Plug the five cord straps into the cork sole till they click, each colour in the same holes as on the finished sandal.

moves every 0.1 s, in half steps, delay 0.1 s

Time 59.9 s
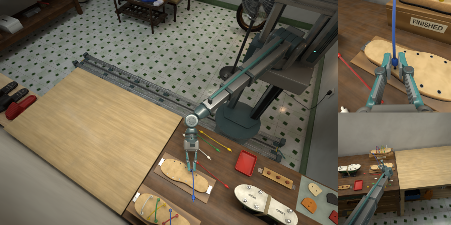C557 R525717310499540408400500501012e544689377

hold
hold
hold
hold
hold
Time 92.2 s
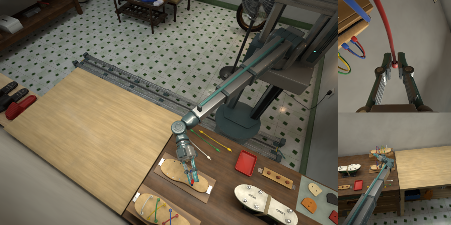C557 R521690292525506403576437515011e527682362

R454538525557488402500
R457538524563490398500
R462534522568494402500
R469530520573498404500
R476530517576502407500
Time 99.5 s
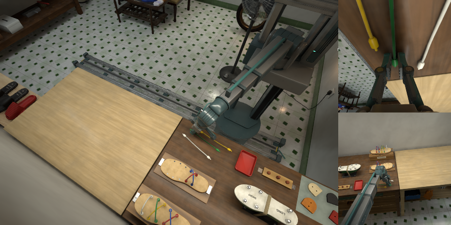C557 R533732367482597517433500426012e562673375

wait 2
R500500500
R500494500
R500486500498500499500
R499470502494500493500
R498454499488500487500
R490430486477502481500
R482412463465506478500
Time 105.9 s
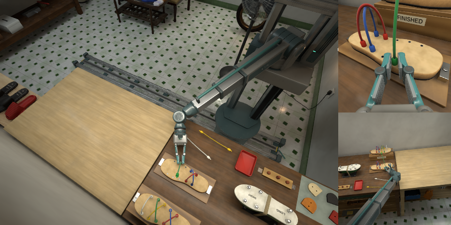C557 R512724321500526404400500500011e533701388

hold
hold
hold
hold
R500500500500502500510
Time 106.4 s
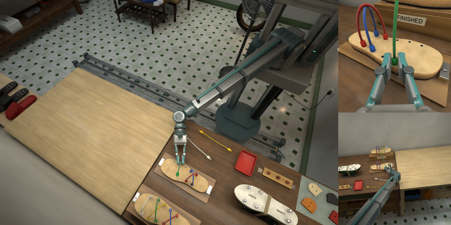C557 R512724321500526404400500500011e533701388

R500500500500502500506
hold
R500500504
R501494526
R499482547498498506524
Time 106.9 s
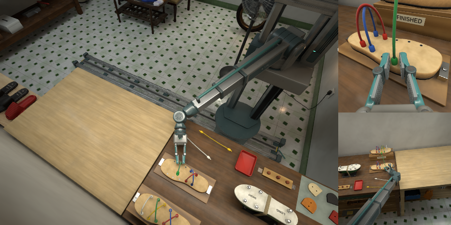C557 R512723322499527404400500501018e533701389

R494456555497490531500
R487430546492480561500
R480416518487470589500
R479414494482462604500
R478420474478458609500
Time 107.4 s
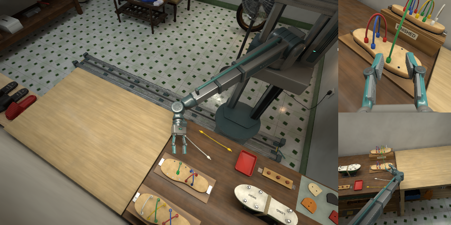C557 R509710329503521402411456488042e529692396

R479430466473456610500
R479440464466456607500
R480452462460454605500
R481462461453454600500
R483468461448456596500
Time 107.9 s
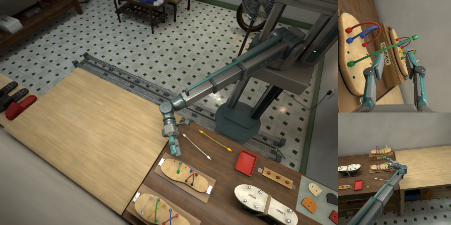C557 R505697322525507403475404487042e512688388

R483474459442458589500
R486478458436458585500
R486482458431460581500
R488486459427460575500
R488488463429466563500
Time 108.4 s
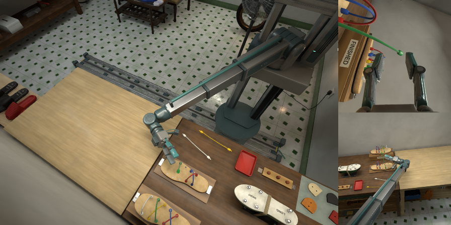C557 R502692313555489417534412534042e492693372

R491492469438472549500
R495496479459482529500
hold
hold
R499500502499500502500
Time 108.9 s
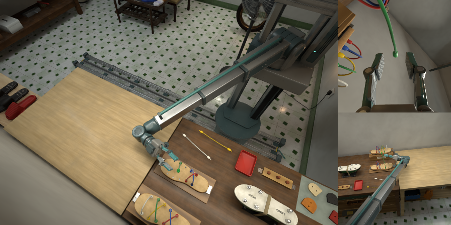C557 R500691309569481430545435562042e483697361

hold
hold
R500500500
hold
hold
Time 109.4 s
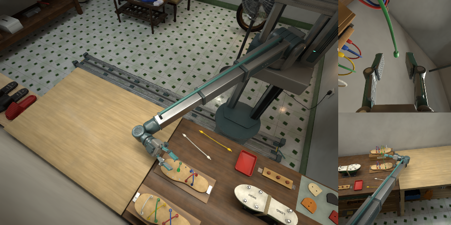C557 R500691309569481430545436562042e483697361

hold
hold
hold
hold
hold
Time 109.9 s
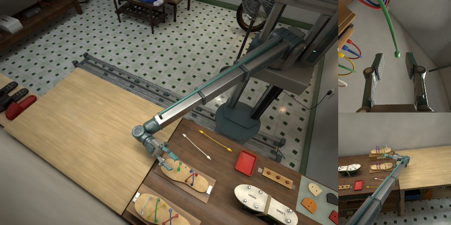C557 R500691309569481430545435562042e483697361

hold
hold
hold
hold
hold
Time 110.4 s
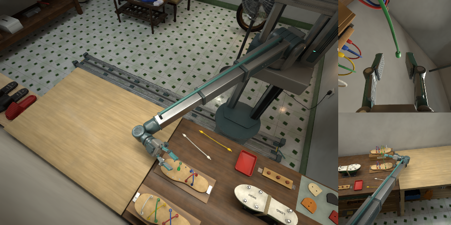C557 R500691309569481430545435562042e483697361

hold
R515488493491500501486
R531480486485500501500
R543476478485500501500
R540482474489500500500
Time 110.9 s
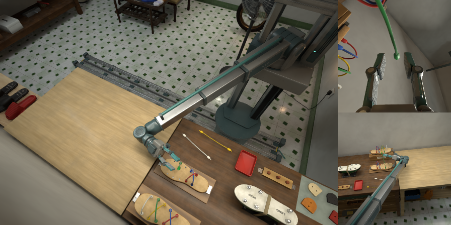C557 R504689307569477431545440565027e486697359

R528488478
R515494484497500501472
hold
R501498498500500500500
R500500500
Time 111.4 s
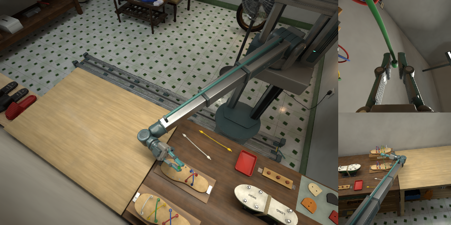C557 R508687304569476432546441567012e490696356

hold
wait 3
R500500500503500499500
R501506498518498492500
R503514499537494482500
R503524497564488467500
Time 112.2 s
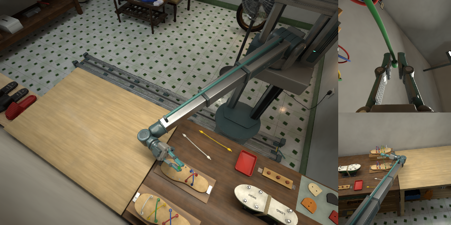C557 R508688304569477431544437564011e490695356

R504532495585484456500
R505536493598484450500
R505538493604488447500
R504534491605494448500
R502530488607500449500
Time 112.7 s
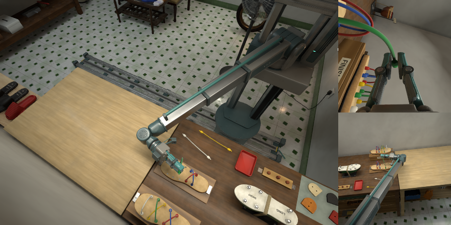C557 R509694303572499430511401512011e489690355

R503528486609504450500
R503530486609508450500
R502534488608516451500
R500536489607522455500
R498540493606528457500
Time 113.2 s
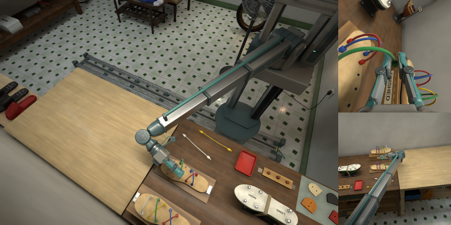C557 R509701300573526437474426438011e489682349

R498546495606530459500
R500558500598532462500
R501564503585530468500
R500558504557522481500
R499544502530512490500
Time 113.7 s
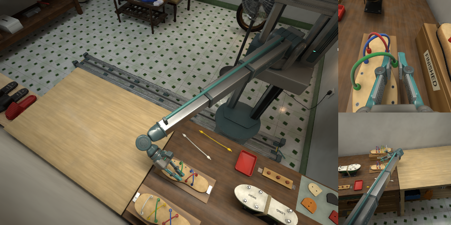C557 R509712299571548449445493417011e489683343

R499526502
hold
hold
hold
R497506501498500499500
R497514501496500499500
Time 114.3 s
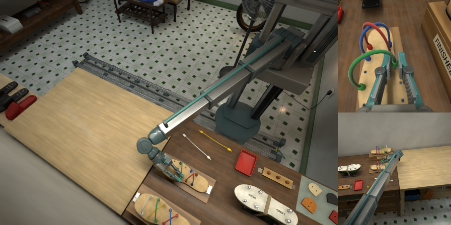C557 R509717300571550450442500418011e489685342

R497518501
R500520500
R500522500
R500526500
R498532499
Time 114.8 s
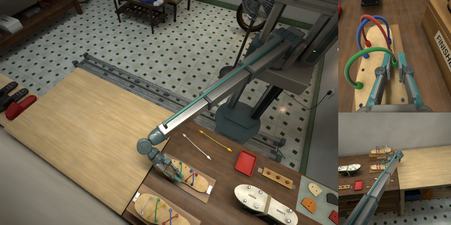C557 R509721300571548449442500418011e489690343

R498538499
R498536499
hold
hold
R498512499
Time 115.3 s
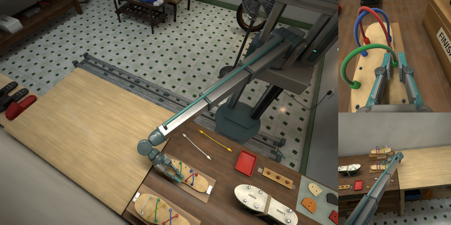C557 R509723300572547449442499418011e488693343

R498500499
R498496499
hold
hold
R497498501499500502510
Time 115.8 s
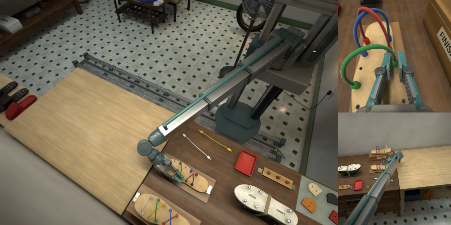C557 R509723300572548450442500418011e489691343

R497500501
hold
R494498504
R476488517
R453474533
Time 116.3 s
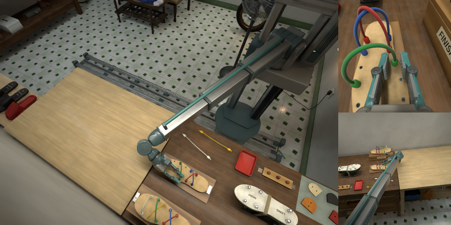C557 R508723300571549449442499418021e488691343

R427458556502500501500
R423448571506502507504
R463436585516504521500
R519426591529508537500
R570426597538510551500
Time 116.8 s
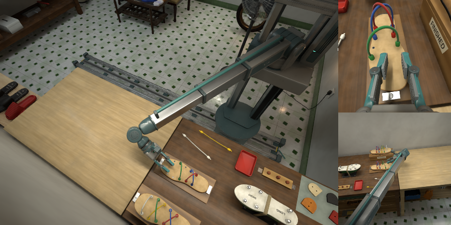C557 R498711315565559452441500419025e483675356

R596436603544512558500
R605456606545512562500
R608474610545510562500
R611496609545508562500
R608516610546506560500
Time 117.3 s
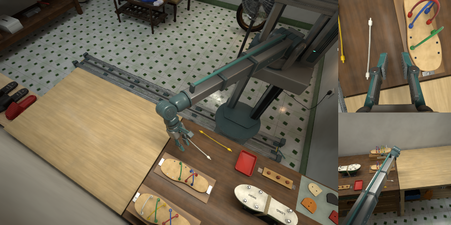C557 R520702338527593474435498424025e525650367

R605540606544502558500
R602558603544498553500
R597574599543494549500
R589582592542492542500
R566580568533492532500
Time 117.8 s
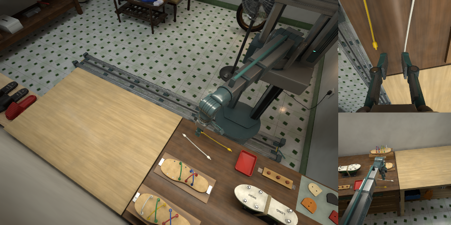C557 R542714360489599505437497423025e566657374

R542570542521494519500
R519546518
hold
R501506503502500501500
hold
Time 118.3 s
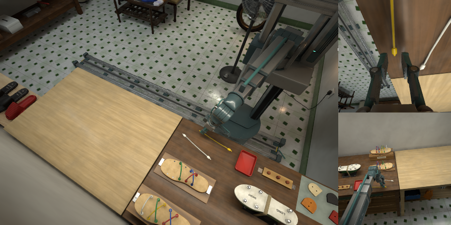C557 R547724365480597514439499421025e576666376

R500500500
R500502500
R498516499
R497534501501500498500
R497544501
R498542499
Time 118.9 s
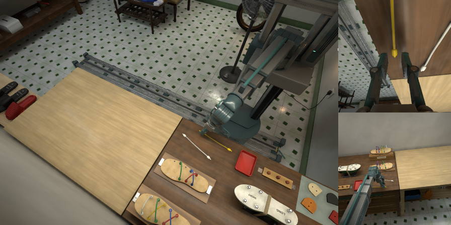C557 R547727365481597515439500421025e575670375

R500530500
R500518500500500500474
hold
hold
hold
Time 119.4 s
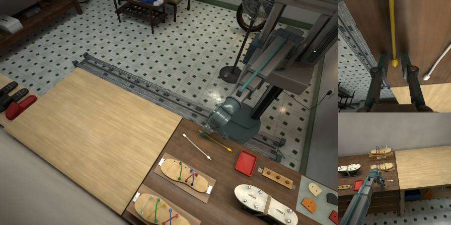C557 R547732366481597515439500421015e575673375

hold
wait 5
R500500500
R500494500
R500484500498500499500
R500460500493500491500
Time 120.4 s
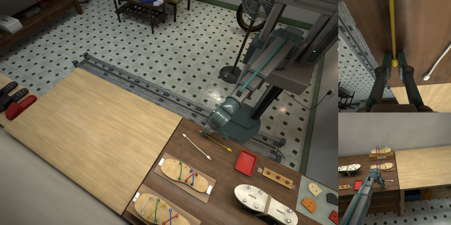C557 R547732365481597515439500421012e575672375

R496438499483502483500
R486420482462510481500
R476416461443522487500
R466426438429536494500
R460438425423546500500
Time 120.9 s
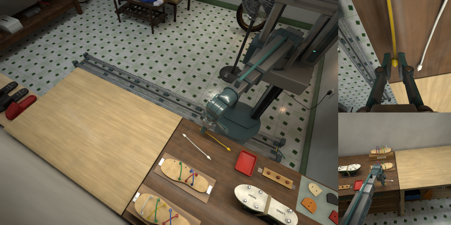C557 R545718362491599492433488427012e568659384

R456452415419554499500
R454460412418558496500
R451468409419562488500
R450474408418564484500
R448482405419566476500
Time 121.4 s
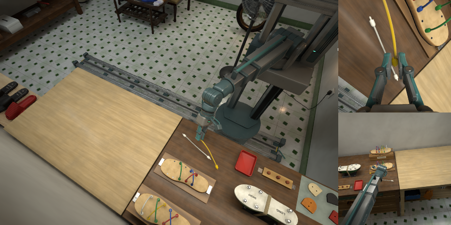C557 R535708343480581444411461476012e566662390

R448490405419568471500
R446500405421568466500
R448512405424566463500
R454534418439552468500
R465554435459536478500
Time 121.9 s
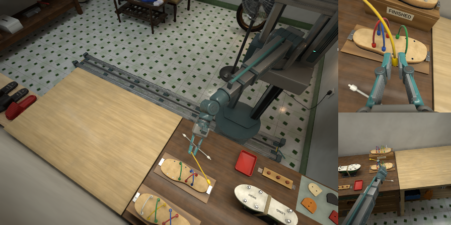C557 R523707323460547421409488539012e565677382

R476562457479520488500
R487556473
R494536487
hold
hold
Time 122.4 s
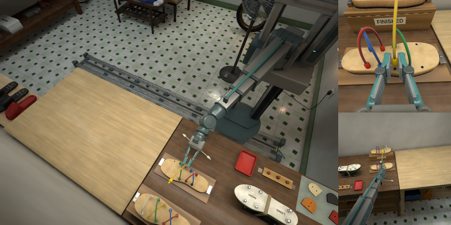C557 R519717315454540421414500551012e564688377

hold
hold
hold
hold
hold
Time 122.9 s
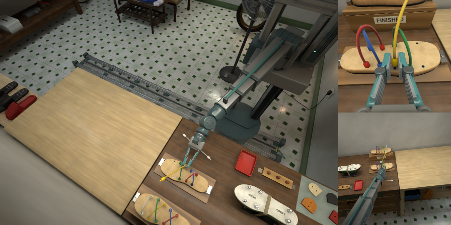C557 R519717315454540421414500551012e564688377

hold
hold
hold
R502504501492500505500
R502508501486500510500
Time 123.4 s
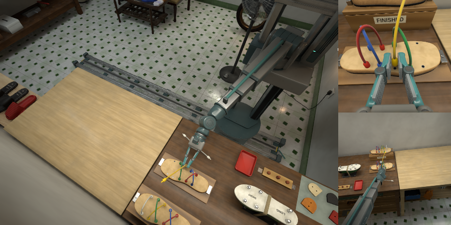C557 R519717315454540421414500551012e564689377

R503512503480500514500
R503512503477500515500
R500512504481500512500
R499510504
R499510502
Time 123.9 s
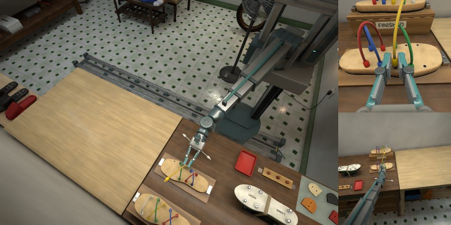C557 R520720316451524416414500550012e565698379

R500510500
R501516498
R500522500
R500528500
R500534500
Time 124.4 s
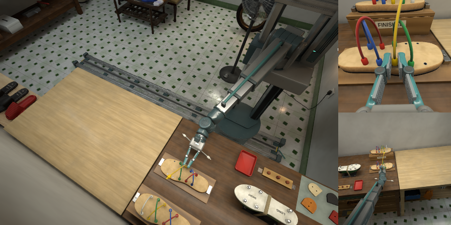C557 R520722316451522416414500550012e565701379

R498534499
hold
hold
hold
hold
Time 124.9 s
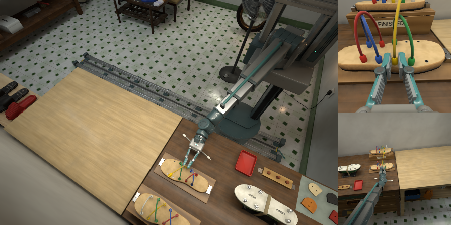C557 R520724316451520415413500550012e565704379

hold
hold
R498510499510500495500
R498498499513500494500
R498496499
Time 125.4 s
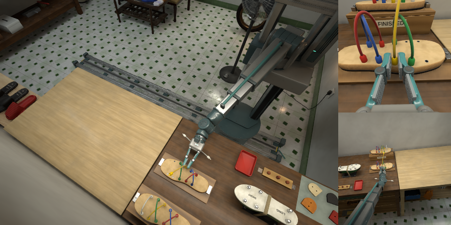C557 R520724316451521415413500550012e565702379

hold
hold
hold
hold
hold
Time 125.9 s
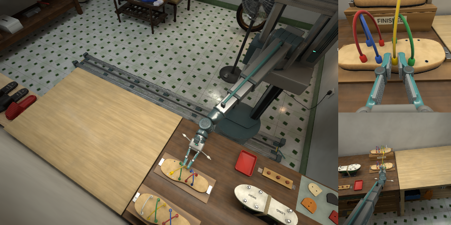C557 R520724316452526416413500550011e565700379

hold
hold
hold
hold
R499500502500502500510
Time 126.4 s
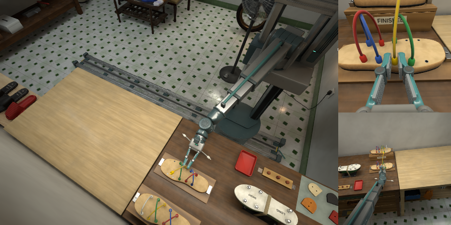C557 R520724316452526416413500550011e565700379

R500500500500502500506
R500502500
R503500503
R512496519
R520484538500498504524
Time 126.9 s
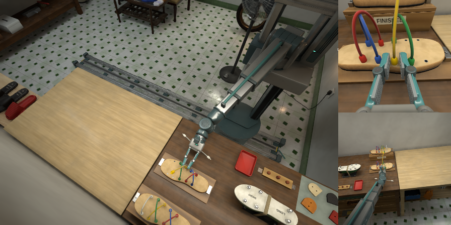C557 R520723316451526417414500551018e566700380

R519458550508492524500
R509432549517484549500
R489416530528474579500
R471412508533468598500
R459418491531464608500
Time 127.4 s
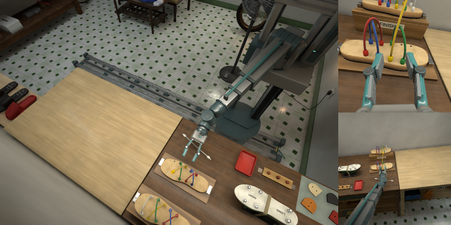C557 R522712324453520414414467540042e566692389

R457428484528462611500
R458440480524460612500
R461452479519460612500
R462460475511460611500
R465468474505460611500
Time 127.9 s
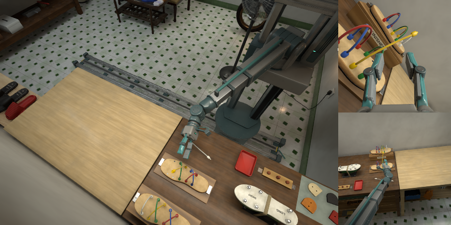C557 R513698321469504405462408508042e548689388

R466476472497462610500
R468482471491462608500
R471484470483462607500
R473486470477464600500
R478490474474468586500
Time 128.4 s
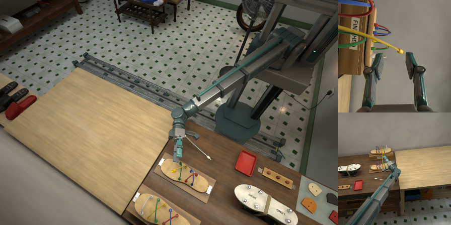C557 R506693315501487401538409513042e523695383

R482494480476474568500
R489496489484484543500
hold
hold
hold
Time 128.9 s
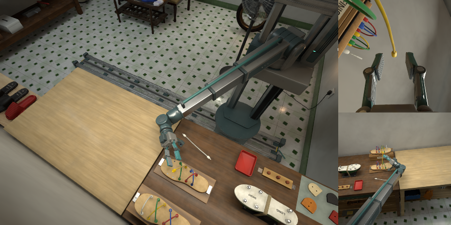C557 R503692312522479405567432531042e511698378

hold
R503496480505500498486
R506490462508500495500
R509486448508500495500
R510488450506500496500
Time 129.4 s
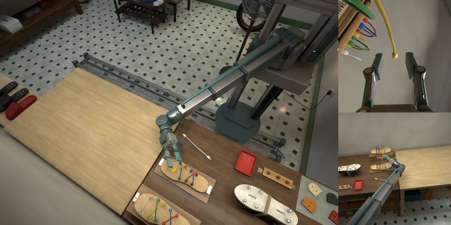C557 R503691308522481404566430529035e512695374

R507492464
R504496478501500498472
hold
R501500496500500500500
hold
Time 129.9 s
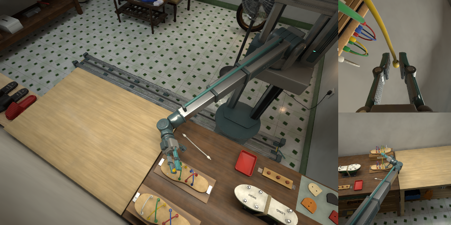C557 R504689302522482404565429528012e513694369

hold
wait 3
R499500502501498496500
R496504505510494485500
R491510507522488470500
R482518513537478448500
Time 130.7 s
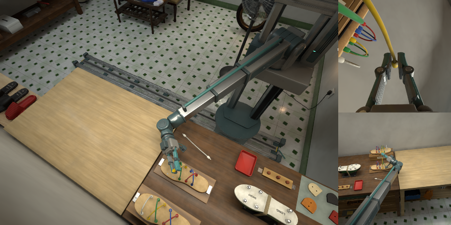C557 R504690302523484404561425527011e512693370

R476526517550470431500
R474530518560470420500
R476530517567472419500
R483530511574478419500
R486530508577482420500
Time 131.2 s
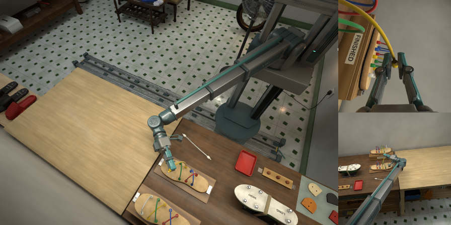C557 R500695305539506408511401498011e498687370

R489530502581486424500
R493532497584490427500
R495534490586496432500
R501536485591500436500
R505538482592504439500
